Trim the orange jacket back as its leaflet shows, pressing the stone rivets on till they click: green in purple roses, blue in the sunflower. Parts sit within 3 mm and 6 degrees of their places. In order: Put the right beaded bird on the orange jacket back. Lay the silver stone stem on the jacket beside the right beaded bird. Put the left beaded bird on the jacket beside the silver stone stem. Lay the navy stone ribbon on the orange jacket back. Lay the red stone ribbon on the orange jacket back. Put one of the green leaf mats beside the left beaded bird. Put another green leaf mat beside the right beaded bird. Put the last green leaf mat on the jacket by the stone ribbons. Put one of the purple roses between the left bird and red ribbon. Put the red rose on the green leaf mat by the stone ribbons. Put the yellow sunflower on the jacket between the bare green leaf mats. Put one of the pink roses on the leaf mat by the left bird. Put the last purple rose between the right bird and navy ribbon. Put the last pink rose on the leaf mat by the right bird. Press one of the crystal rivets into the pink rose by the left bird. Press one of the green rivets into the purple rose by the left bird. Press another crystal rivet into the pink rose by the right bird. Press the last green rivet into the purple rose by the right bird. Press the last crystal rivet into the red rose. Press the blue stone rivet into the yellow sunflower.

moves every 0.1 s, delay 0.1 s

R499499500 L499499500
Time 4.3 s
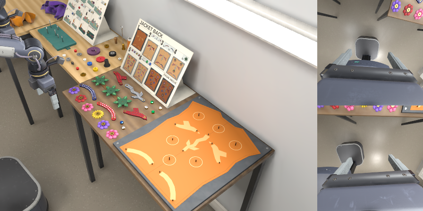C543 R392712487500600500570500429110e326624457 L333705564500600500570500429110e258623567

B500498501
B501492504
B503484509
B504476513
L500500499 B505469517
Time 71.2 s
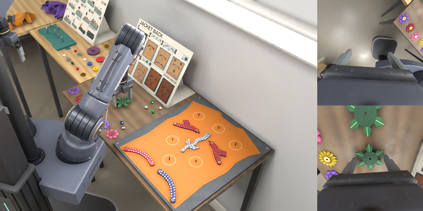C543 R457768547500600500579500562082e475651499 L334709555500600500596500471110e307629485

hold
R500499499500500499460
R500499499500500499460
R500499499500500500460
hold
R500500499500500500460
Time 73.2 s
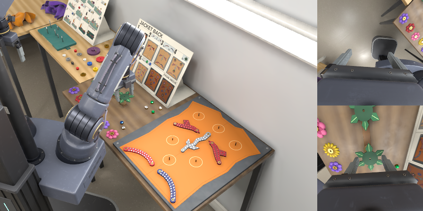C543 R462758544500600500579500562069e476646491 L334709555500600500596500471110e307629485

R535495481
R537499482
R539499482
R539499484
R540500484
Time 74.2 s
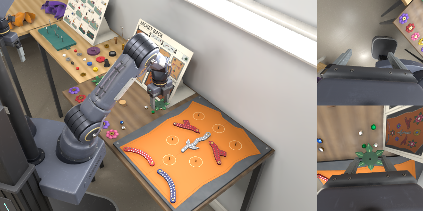C543 R508756527500600500579500562068e488646472 L334709555500600500596500471110e307629485

R547500490
R548501491e518516495
R549503492
R549505493
R548506494
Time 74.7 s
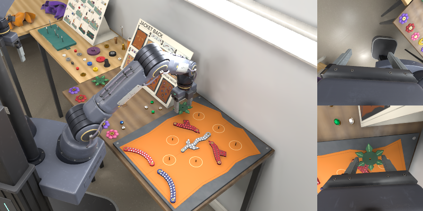C543 R535757523500600500579500562068e498655470 L334709555500600500596500471110e307629485

R540506495
R530506497
R515503499
R505501499
hold
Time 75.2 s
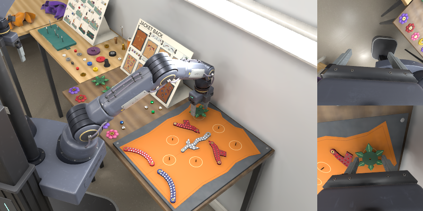C543 R549760522500600500579500562068e503663471 L334709555500600500596500471110e307629485

hold
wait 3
R498498501
hold
hold
hold
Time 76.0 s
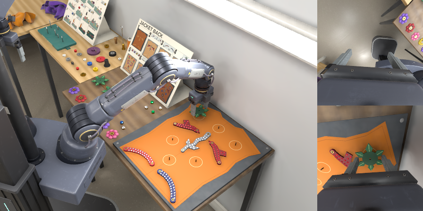C543 R549760522500600500579500562068e503662472 L334709555500600500596500471110e307629485

R500503499
R500506499
R499507499
R499506499
R499506499
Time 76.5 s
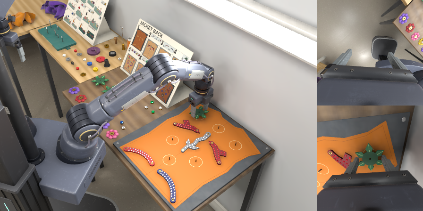C543 R549763522500600500579500562068e504664472 L334709555500600500596500471110e307629485

R499506499
R499506499
R500505499
R500505499
R499504499
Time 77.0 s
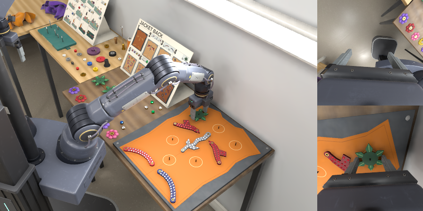C543 R549767522500600500579500562068e505666473 L334709555500600500596500471110e307629485

R499502500
hold
hold
R499500499501500500512
hold
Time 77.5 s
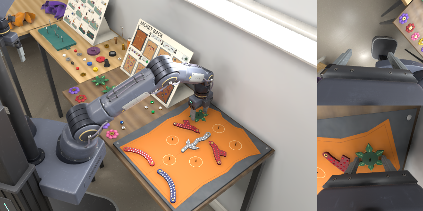C543 R549767522501600500579500562068e505666473 L334709555500600500596500471110e307629485

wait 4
R499499500500500500500
hold
hold
R499494499
R499488499
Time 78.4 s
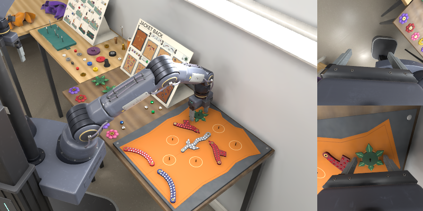C543 R549768522500600500579500562080e505666473 L334709555500600500596500471110e307629485

R495482500500501500500
R488479502500502500500
R473478504500505500500
R459481506500509500500
R451488508500511500500
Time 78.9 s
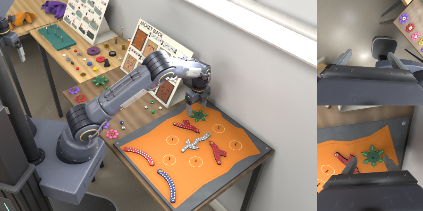C543 R540758523500600500582500557080e498655471 L335709555500600500596500471110e307629485

R448496509500511500500
R448499510500512500500
R448499511500512501500
R450499512500511501500
R451499513500512500500
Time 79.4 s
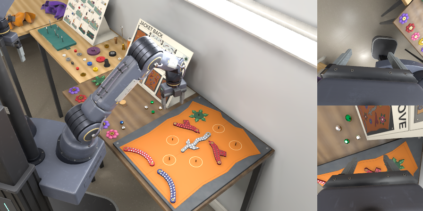C543 R512756529500600500593500537080e488646474 L334709555500600500596500471110e307629485

R453499515500512500500
R454499516500512501500
R455500516500512501500
R456500517500511500500
R457499518500511500500e489500517
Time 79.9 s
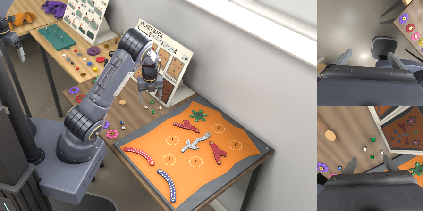C543 R487756538500600500599500515080e479643482 L334709555500600500596500471110e307629485

R459499519500512500500
R460500520500512501500
R461499521500512501500
R463499521500512500500
R463500523501512500500
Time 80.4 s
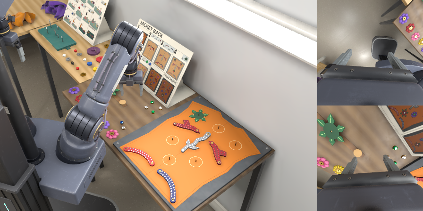C543 R467756548500600500600500495080e473644491 L334709556500600500596500471110e307629485

R465502524501512500500
R466505524500511500500
R468508525500511500500
R470510525501511500500
R476510520501509501500
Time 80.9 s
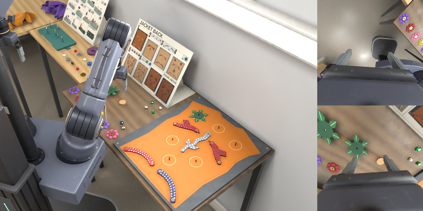C543 R447758561501600499596499473080e462648505 L334709556500600500596500471110e307629485

R483509514501506501500
R492506508500503500500
R497502503500501500500
hold
hold
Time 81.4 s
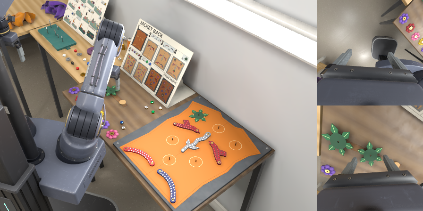C543 R439762569500600500593500463080e457652512 L334709556500600500596500471110e307629485

hold
hold
R501500499
R501500498
R501500498
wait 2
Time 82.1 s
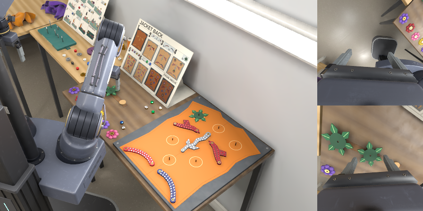C543 R440763569500600500593500463080e457652512 L334709556500600500596500471110e307629485

R501504499
R501508499
R501510499500501500500
R501510499
R501508499
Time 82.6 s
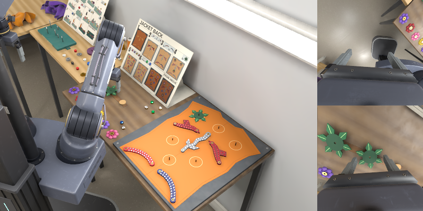C543 R440767569500600500593500462080e457654514 L334709556500600500596500471110e307629485

R500505499
hold
hold
R500499499500500500460
R500499499500500500460
R500499500501500500460
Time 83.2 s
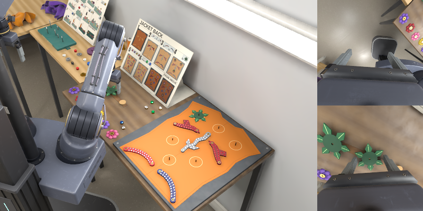C543 R440768569500600500593500462075e457655515 L334709556500600500596500471110e307629485

R500500499501500500460
R500500499500500500490
R500500499500500500490
R500500499500500500490
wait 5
R500494499
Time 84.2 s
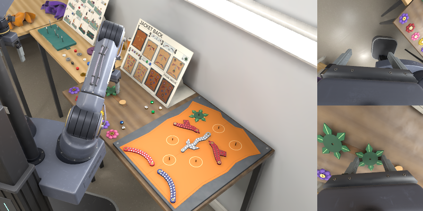C543 R440768569500600500593500462068e456655514 L334709556500600500596500471110e307629485

R501488499
R504481497
R509477493
R521478486
R533482478
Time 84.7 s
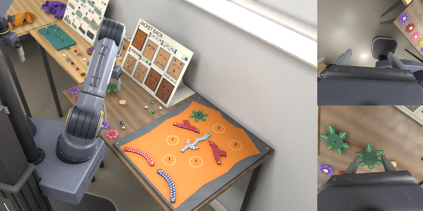C543 R445759566500600500593500462068e459649508 L334709556500600500596500471110e307629485

R541489473
R544495471
R545498470
R545499470e523495474
R545500470
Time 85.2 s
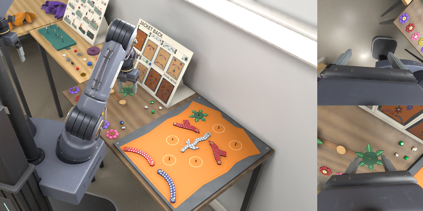C543 R468756550500600500593500462068e472644493 L334709555500600500596500471110e307629485

R545500470
R545499470
R545499470
R545500470
R544500471
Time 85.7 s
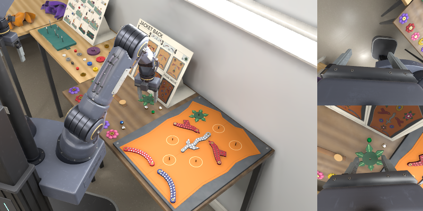C543 R491756536500600500593500462068e479642482 L334709555500600500596500471110e307629485

R545499470
R545499470
R545499470
R545499470
R544499471
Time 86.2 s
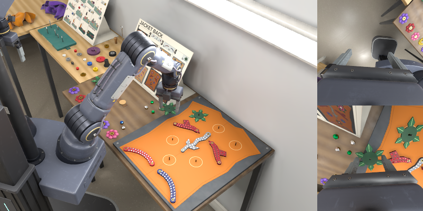C543 R518756519500600500593500462068e486644471 L334709555500600500596500471110e307629485

R545499470
R544500471
R544500470
R545499470
R544499471
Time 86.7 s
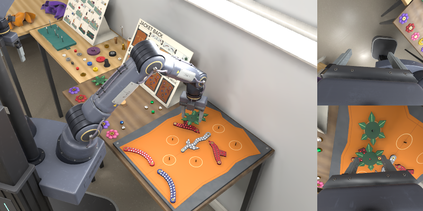C543 R543756503500600500593501462068e494649465 L334709555500600500596500471110e307629485

R544500470
R543500471
R545501470
R544502470
R543504471
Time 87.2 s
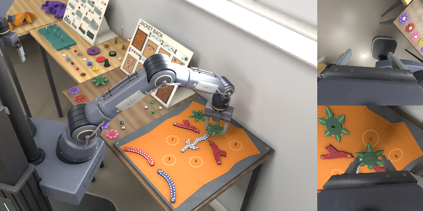C543 R568757487499600500593501462068e504661462 L335709555500600500596500471110e307629485

R541506473
R532507478
R523505484
R513503491
R504501496
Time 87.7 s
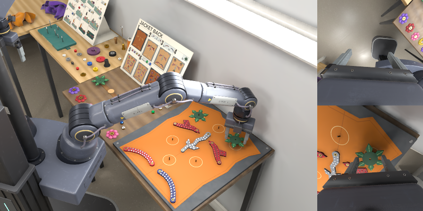C543 R584760476499600500593501462068e511674460 L335709555500600500596500471110e307629485

R500499499
hold
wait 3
R498498500
hold
hold
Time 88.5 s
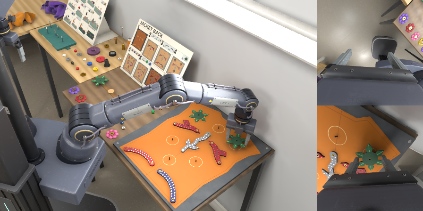C543 R584760476500600500593500462068e512676460 L335709555500600500596500471110e307629485

hold
R499502500
R499505500500499500500
R499506499
R499505499
R498505499
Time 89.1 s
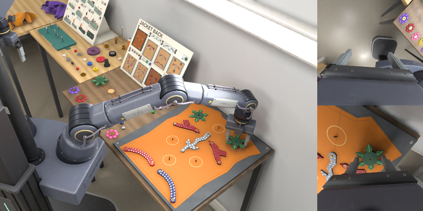C543 R584763476500600500593500463068e513677460 L335709555500600500596500471110e307629485

R498505500
R499505499
R499505499
R499505499
R499504500
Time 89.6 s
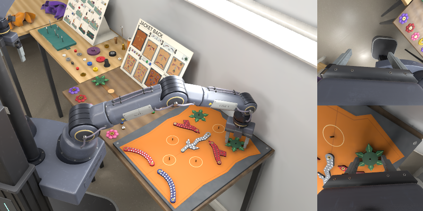C543 R584766476500600500593500463068e513679460 L335709555500600500596500471110e307629485

R499502500
hold
hold
R499500499500500500512
hold
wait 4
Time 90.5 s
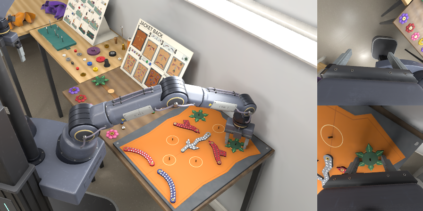C543 R584767476500600500593500463068e513679460 L334709555500600500596500471110e307629485

hold
R499499500
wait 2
R499494500
R498488500
R495481502
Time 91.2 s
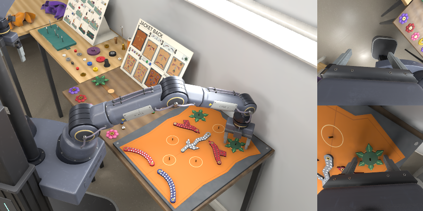C543 R584765477500600500593500463080e513678460 L335709555500600500596500471110e307629485

R490478506
R479478514
R467482521e482466501
R459489527
R456494530
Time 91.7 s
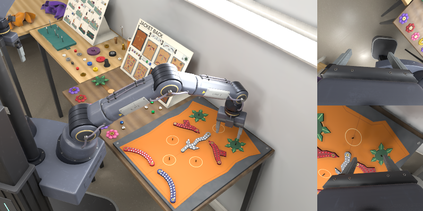C543 R573757484500600500593500463080e507666460 L334709555500600500596500471110e307629485

R455498531
R455499529
R455499530
R456498530
R455499530
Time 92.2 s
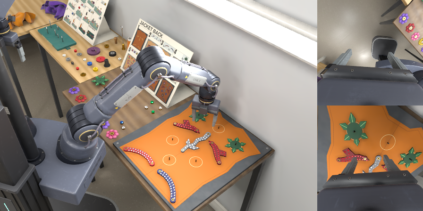C543 R546756503500600500593500463080e495651466 L334709555500600500596500471110e307629485

R454499530
R455499531
R455499531
R455499531
R455499531
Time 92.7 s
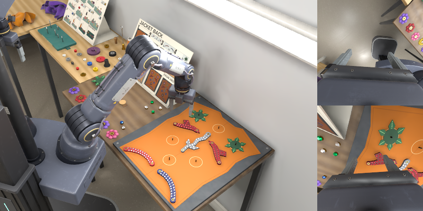C543 R522756520500600500593500463080e487645473 L334709555500600500596500471110e307629485

R455499530
R455499530
R457499530
R456500530
R455500531e491502520
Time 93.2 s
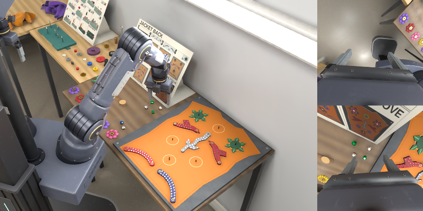C543 R497756537500600500593500463080e480644482 L334709555500600500596500471110e307630485

R456499530
R456499530
R455499531
R456500530
R457500529
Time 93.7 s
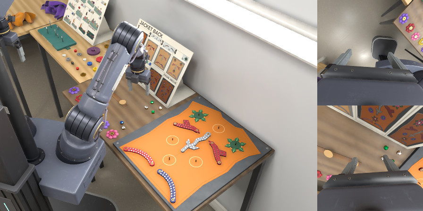C543 R473756554500600500593499463080e472646495 L334709556500600500596500471110e307629485

R455499531
R456499531
R456499530
R455500530
R456502530
